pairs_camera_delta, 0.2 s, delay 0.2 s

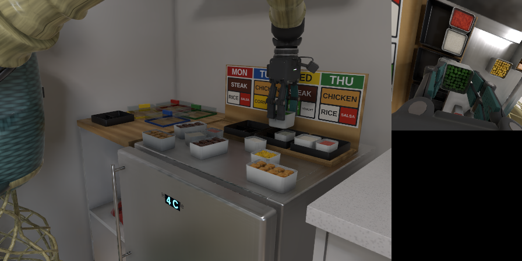R 244 -54 892, 1 96 27, -70 20 -69, 56. Base. Camera 315, -1 -96 -27

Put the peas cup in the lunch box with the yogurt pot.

position x=-16 y=-4 z=+58 rotation rx=+0.7 ry=+2.3 rz=+0.8 grip=-2 | base forward=+0 left=+0 turn_left=+0.0
